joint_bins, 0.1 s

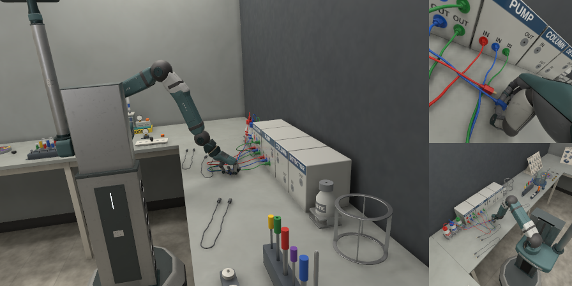R joints 108 59 101 -18 16, -100 -566 -4, 15 -9 -99, -51 -86 0, 4, tips 18 32 106, 18 59 108, 6 43 69. Torso joints 690. Base. Camera -1425 -339 588, 95 -11 -30, -14 -99 -8

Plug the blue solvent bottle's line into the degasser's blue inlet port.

128 128 127 132 120 5 128 128 128 128 128 128 128 128 128 128 128 128 128
